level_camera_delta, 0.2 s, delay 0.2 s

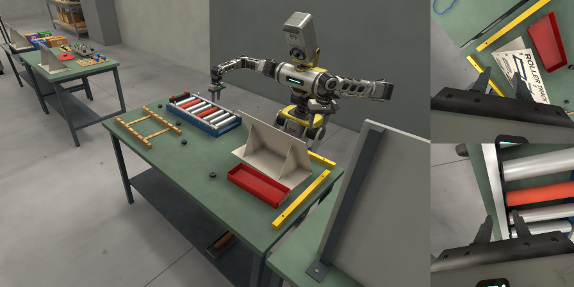R 2 822 1742, -3 100 3, -67 0 -74, 42. L 455 618 1031, 0 100 0, -100 0 1, 47. Base. Camera 937, 0 57 82, 100 0 0

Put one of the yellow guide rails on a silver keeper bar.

R544488427500443499505 L500501500500500500500 B500500500
